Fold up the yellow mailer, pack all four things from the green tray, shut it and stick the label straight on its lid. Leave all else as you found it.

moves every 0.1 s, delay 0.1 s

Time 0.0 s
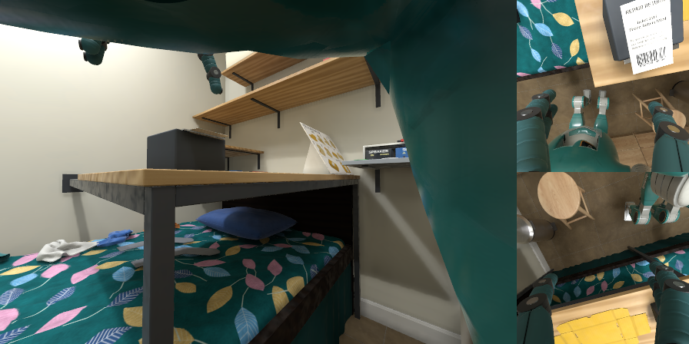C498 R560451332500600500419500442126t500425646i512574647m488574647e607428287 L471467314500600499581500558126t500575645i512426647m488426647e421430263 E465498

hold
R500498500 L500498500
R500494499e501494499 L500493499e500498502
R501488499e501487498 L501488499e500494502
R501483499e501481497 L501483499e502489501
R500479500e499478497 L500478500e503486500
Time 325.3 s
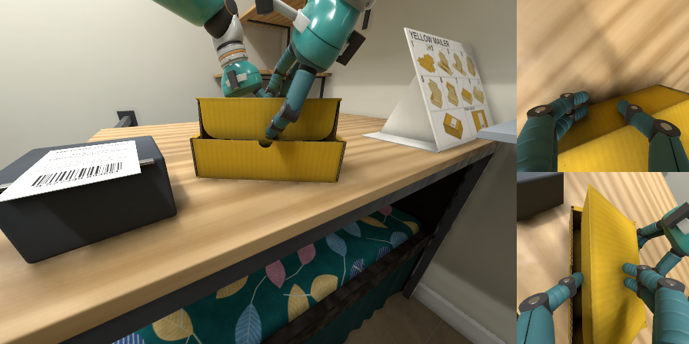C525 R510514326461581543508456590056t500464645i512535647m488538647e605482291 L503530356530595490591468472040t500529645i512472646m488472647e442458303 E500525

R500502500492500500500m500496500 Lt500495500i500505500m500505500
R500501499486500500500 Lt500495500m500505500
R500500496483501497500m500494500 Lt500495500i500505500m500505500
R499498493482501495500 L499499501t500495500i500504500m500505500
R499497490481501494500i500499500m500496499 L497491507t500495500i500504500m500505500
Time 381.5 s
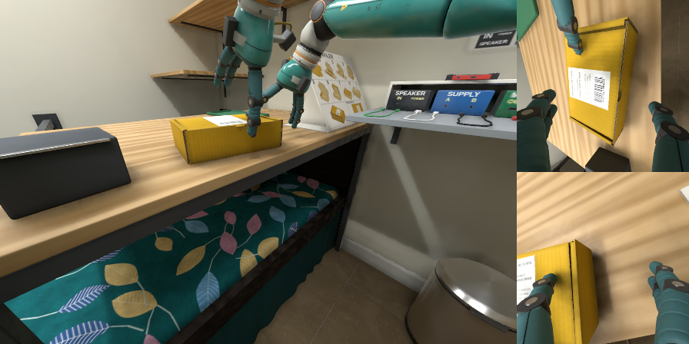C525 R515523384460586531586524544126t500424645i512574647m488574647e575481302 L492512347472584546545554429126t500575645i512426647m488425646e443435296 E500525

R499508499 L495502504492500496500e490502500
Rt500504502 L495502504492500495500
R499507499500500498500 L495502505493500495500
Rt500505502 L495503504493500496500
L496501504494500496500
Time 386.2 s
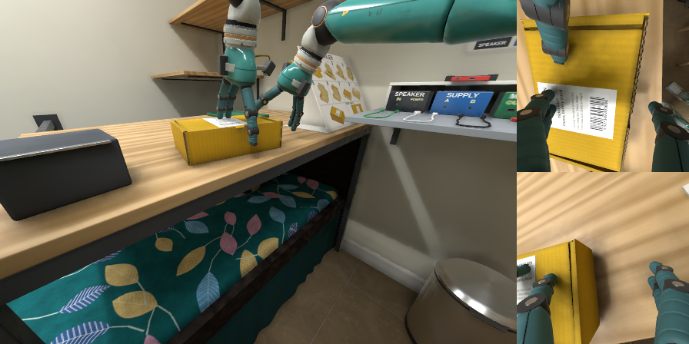C525 R515524385458585531586527544126t500425645i512574647m488574647e575482302 L491525356489597519552522417126t500575645i512425646m488424646e440450301 E500525

Li500502501m500503501
hold
Li500503501
Lm500503501
hold
L499500501i500503501m500504501
L499495501
L500491501i500503501
L501490500i500501500m500500501e501492498
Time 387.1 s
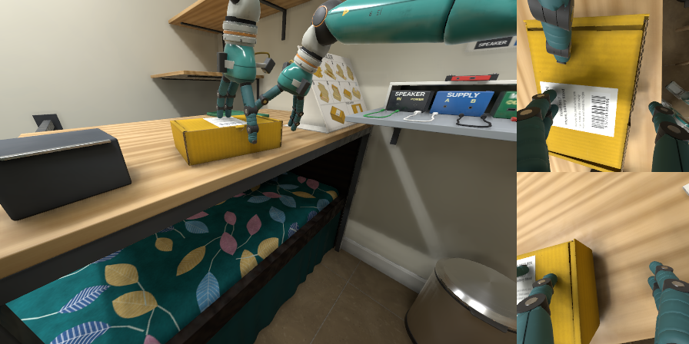C525 R515524384457585531586527544126t500425645i512574647m488574647e575482301 L491523356489598518552522417126t500575645i512427647m488428647e440449301 E500525

L504495493i500499500m500498500
L509499486
L511501482
L511502483
L507504491
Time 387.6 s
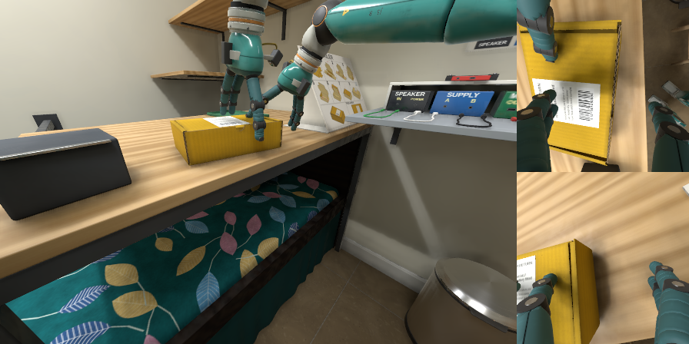C525 R515524384457585531586527544126t500425645i512574647m488574647e575482301 L494521351489598518552521417126t500575645i512426647m488427647e440445300 E500525

L503507498
L500509501
L499509501
L499508501
L500508500
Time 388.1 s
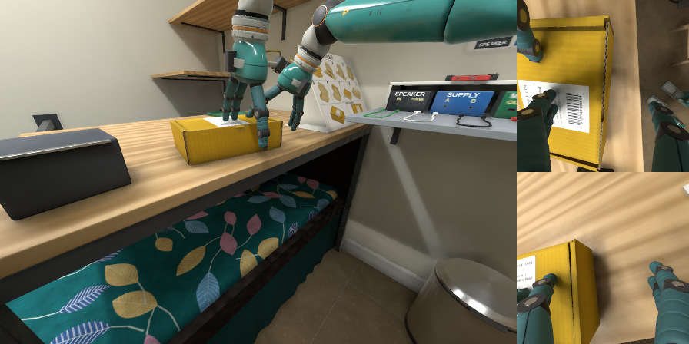C525 R515524384457585531586527544126t500425645i512574647m488574647e575482302 L496524348489598518552521417126t500575645i512426647m488426647e441447300 E500525

hold
Rt500508504 L499506501
hold
Lm500503501
Rt500508503 L499500501i500503501
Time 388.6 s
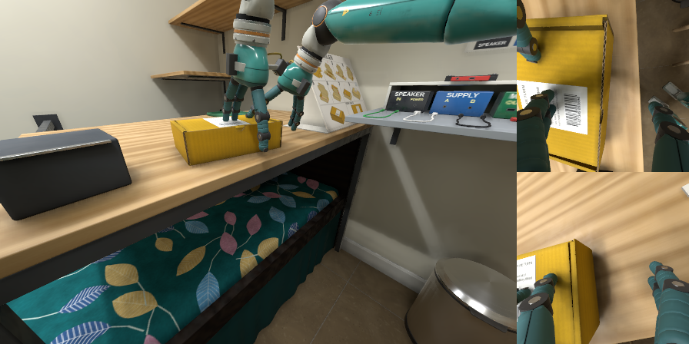C525 R515524385458585531586527544126t500425646i512574647m488574647e575482302 L496525348488597519552523418126t500575645i512424646m488424646e441447300 E500525

L499495501
L499491501i500503501m500503501
L497490500i500501500m500501500
L489494494i500499500
R500508500 L481499489m500499500
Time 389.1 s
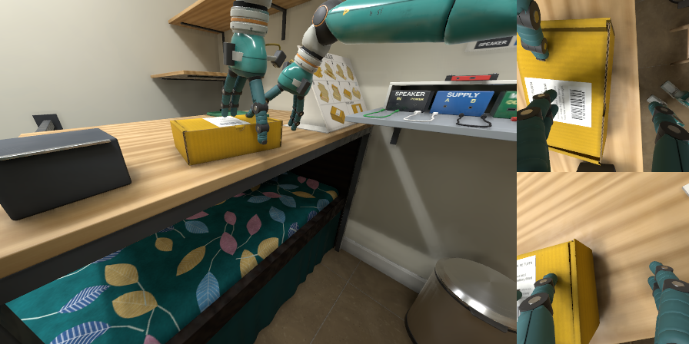C525 R515524384457585531586527544126t500425646i512574647m488574647e575482302 L495521348489598518552521417126t500575645i512427647m488427647e440445300 E500525

Rt500508502 L485503492
L495506498
L500509501
L500509501
L499508501
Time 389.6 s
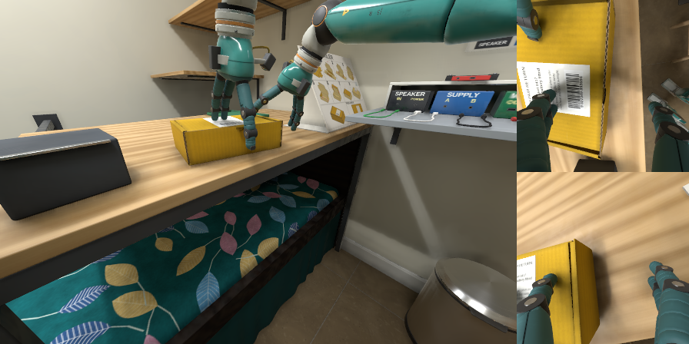C525 R515524384457585531586527544126t500425645i512574647m488574647e575482301 L490524345489598518552521417126t500575645i512426647m488426647e434445299 E500525

L500508500
L500507500
L499506501
Li500503501
Lm500503501
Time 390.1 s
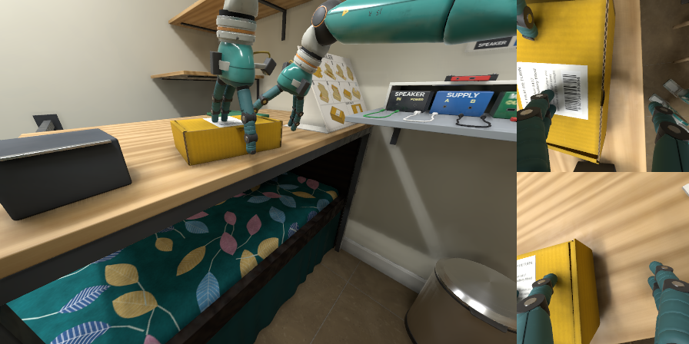C525 R515524384458585531586527544126t500425645i512574647m488574647e575482302 L490525345489597519552522417126t500575645i512424646m488424646e434445299 E500525

L499500501i500503501
L499495501i500504501m500503501
L499491501m500503501
L501490499i500501500m500501500e500493498
Rt500508504 L505494493i500499500m500499500e502493498
L509499486i500498500e503493498
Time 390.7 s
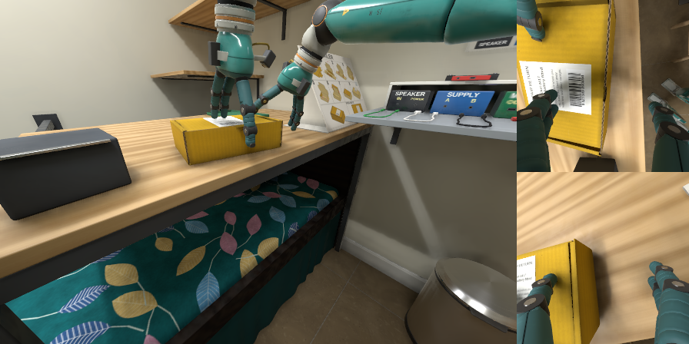C525 R515524384457585531586527544126t500425645i512574647m488574647e576482302 L490521344489598518552521417126t500575645i512428647m488427647e434443299 E500525

L511500483
L510502483
Rt500508503 L507504490
L503508497
L500510501
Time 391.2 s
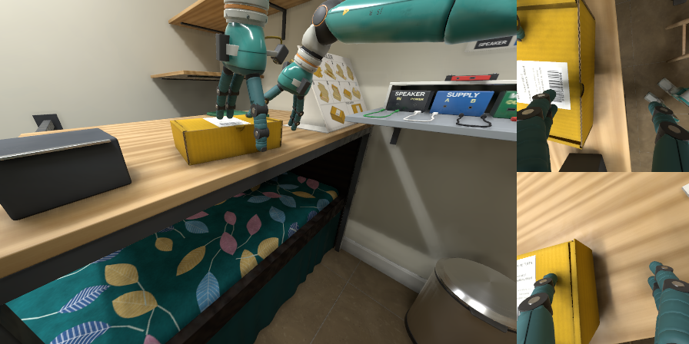C525 R515524384457585531586527544126t500425646i512574647m488574647e576482302 L495521337489598518552521417126t500575645i512426647m488426647e436441298 E500525

L500509501
L500508501
L500508501
Rt500507502 L499508501i500501500
Lm500502501
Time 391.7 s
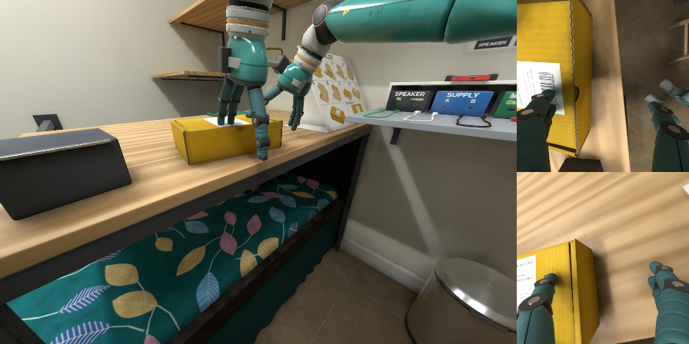C525 R515524385457585531586527544126t500425646i512574647m488574647e576482302 L495525337489598519552522417126t500575645i512424646m488424646e437443299 E500525

Li500503501m500503501
L499504501m500504501
L499500501i500504502m500505502
L499495501
Rt500507503 L499491501i500504502m500505502
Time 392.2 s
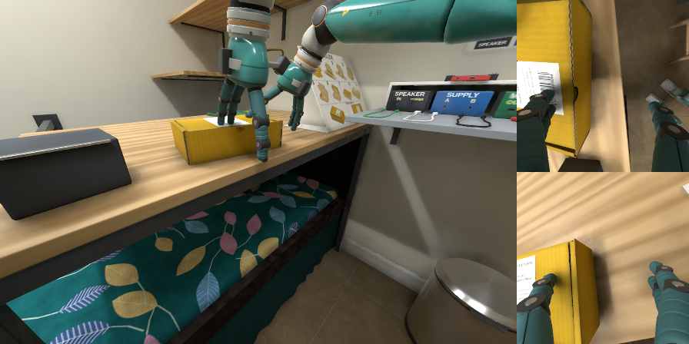C525 R515524385458585531586527544126t500425645i512574647m488574647e575482302 L495525336488597519552523417126t500575645i512424646m488424646e437443299 E500525

L501489502i500502501m500502501
L511493508i500499500m500499500
L519498513
L515504509i500499499
L505507504
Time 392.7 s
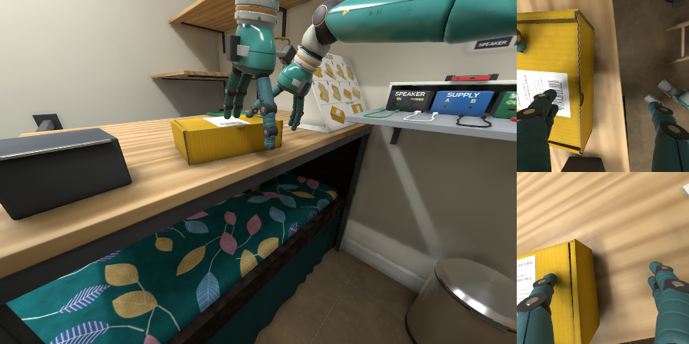C525 R515524384458585531586527544126t500425645i512574647m488574647e576482302 L500521339489598518552521417126t500575645i512426647m488427647e441443299 E500525

L500509501
Rt500508503 L499509501
L500509500
L500509500
Lm500501500
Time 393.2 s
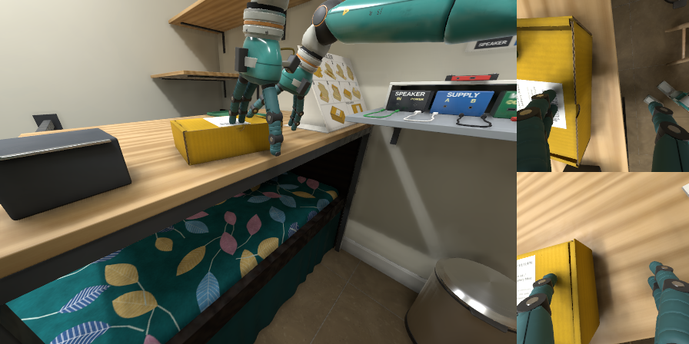C525 R515524384458585531586527544126t500425645i512574647m488574647e575482302 L501525340489598518552521417126t500575645i512426646m488425647e442445300 E500525

hold
Li500502501m500503501
hold
Li500503502m500504502
hold
Li500504502m500505502
L500505499
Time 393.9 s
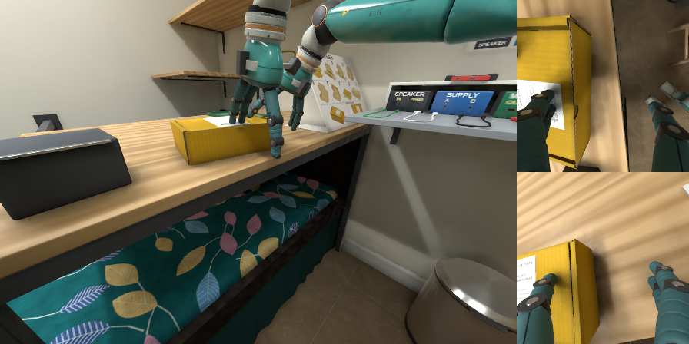C525 R515524385458585531586527544126t500425645i512574647m488574647e575482302 L501525340488597520552523418126t500575645i512424646m488424646e443445300 E500525

L502505497i500504502m500505502
L503505495i500505502m500506502
L503504494
Li500508503m500508503
L501504497i500508503m500508503
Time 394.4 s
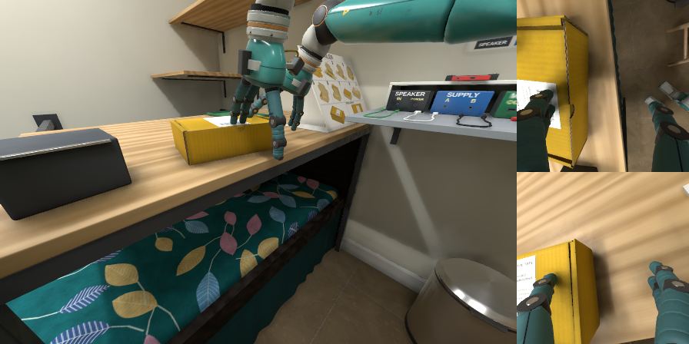C525 R515524384457585531586527544126t500425645i512574647m488574647e576482302 L502525338488597520552523418126t500575645i512423646m488423645e443445300 E500525

Rt500507503 L501504498i500508503m500509503
Li500509503m500509504
L500503499i500509503m500509504
L500496499i500509503m500509504
L498489502i500509503
L488488511m500507502
L478492519i500497499m500498499
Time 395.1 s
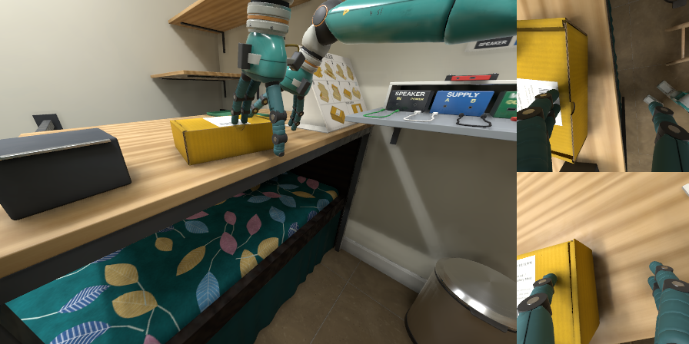C525 R515524384457585531586527544126t500424645i512574647m488574647e576482302 L502523338489598519552522417126t500575645i512431648m488431649e442444299 E500525

L471497524i500494498m500494498
L470499525i500494498e485501499
Rt500507502 L470500525m500496498
L473501523
L483506515
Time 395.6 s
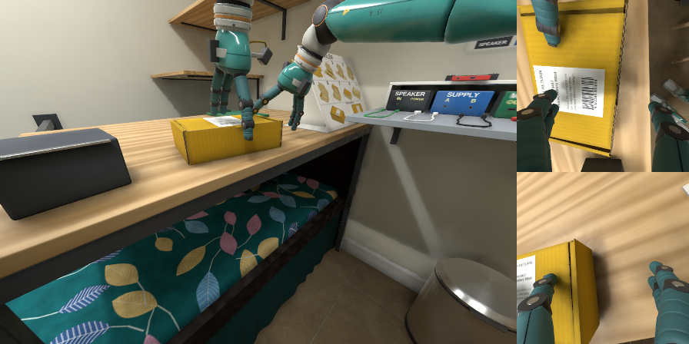C525 R515524384457585531586527544126t500425646i512574647m488574647e576482301 L487520350489598518552521417126t500575645i512427647m488427647e434444299 E500525

L494509506
L500511501i500499500
L501510500
Rt500507503 L503507496
L505505492
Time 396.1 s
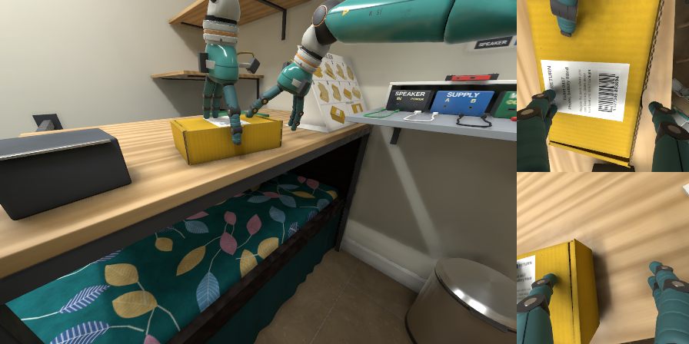C525 R515524384458585531586527544126t500424645i512574647m488574647e575482302 L483524354489598518552521417126t500575645i512425646m488425646e432447299 E500525

L506504491i500503501
L506503490m500504502
L507503490i500506502
L506503490m500506503
L504503493i500507502
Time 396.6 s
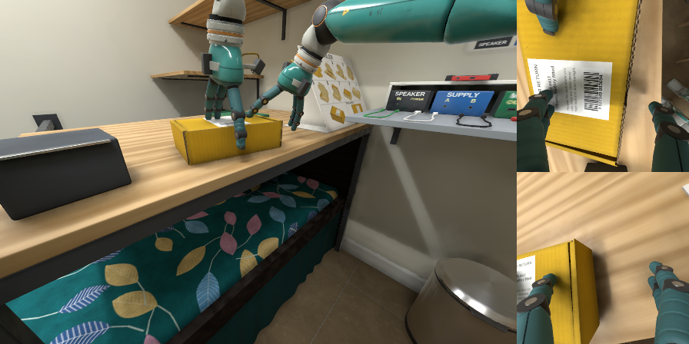C525 R515524384458585531586527544126t500424645i512574647m488574647e576482302 L486525350488597519552522417126t500575645i512423645m488422645e432446299 E500525

Rt500508504 Lm500507503
L501503499i500507502m500508503
Li500507503
Rt500508503 L502503498m500508503
L505504493m500508503
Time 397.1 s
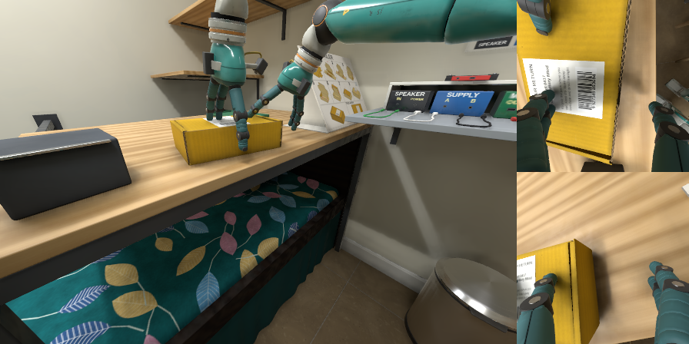C525 R515524384457585531586527544126t500424646i512574647m488574647e576482302 L487525348488597519552522417126t500575645i512425645m488423646e432446299 E500525

L508504488i500507503m500509503
L509504486
Rt500507502 L509504486m500509504
L509505485i500507503
L510505485
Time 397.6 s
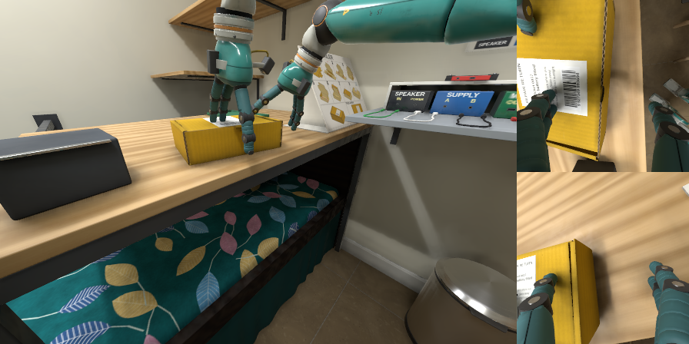C525 R515524384457585531586527544126t500425646i512574647m488574647e576482302 L490525343488597520552523417126t500575645i512425646m488425646e433444299 E500525

L510505485
L509505485i500508503m500510503
L509505485e506497500
L509503486m500510503
L505496491i500508503
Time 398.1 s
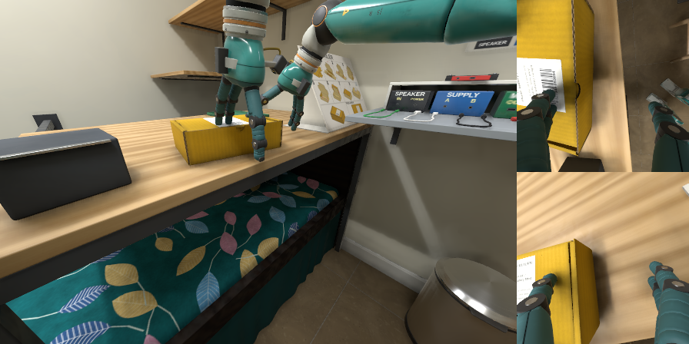C525 R515524384457585531586527544126t500425645i512574647m488574647e576482302 L495525336488597520552523418126t500575645i512425646m488425646e436442299 E500525

L500489500m500509503
L496489517i500504501
L494492531i500496498m500496499
L492497538i500494498m500493498
L492499540i500494498m500493497
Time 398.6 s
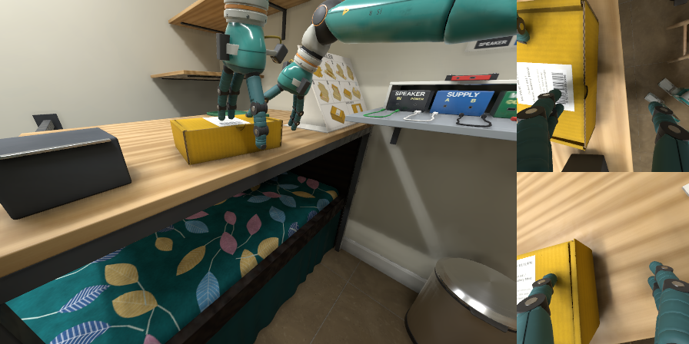C525 R515524385458585531586527544126t500424645i512574647m488574647e576482302 L494520340489598518552521417125t500575645i512432649m488434649e436442298 E500525

L493501539
Rt500508503 L493502535
L496505522
L499509508m500499500
L500511502
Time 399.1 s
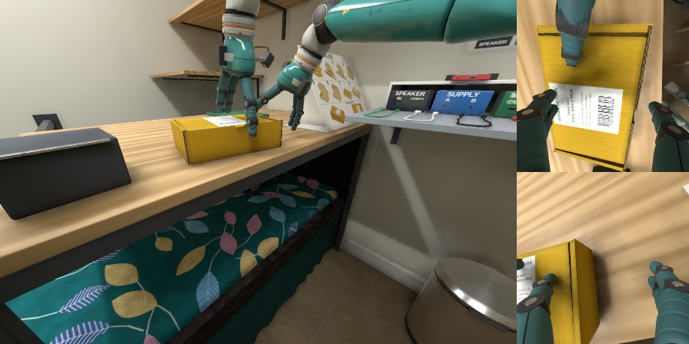C525 R515524384458585531586527544126t500424645i512574647m488574647e576482302 L491521359489598517552520417126t500575645i512426647m488427646e441449301 E500525

L500511500
L503507496
L506506491
L508505488i500503501
Rt500508504 L508504487i500505502m500505502
